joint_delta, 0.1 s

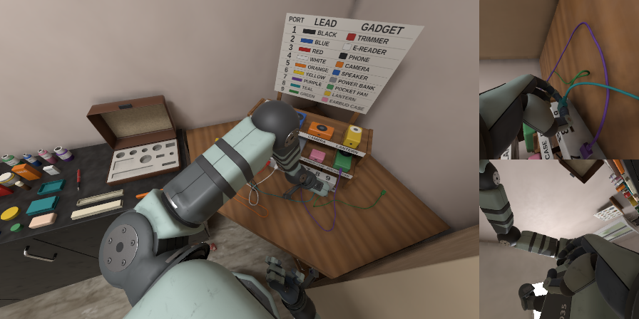R joints -6 29 130 111 23 -64 29, 230 6 1011, 13 1 99, -20 98 2, 14, tips 15 21 91, 14 58 92, 6 36 62, -9 34 55. L joints 116 -10 2 93 -27 19 -80, 583 37 860, 55 10 -83, -18 98 0, 5, tips 15 -26 91, 16 -50 92, 5 -38 52, -8 -36 47. Torso joints 734. Base. Head 40 49. Camera 114 49 1464, 50 42 -76, 64 -77 0

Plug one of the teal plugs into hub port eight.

R500500500500500500500501t501499500i500499500m500500500r500500499 L502500499502500501501495t502492497i501508496m500500500r500500501 B500500500 E500500
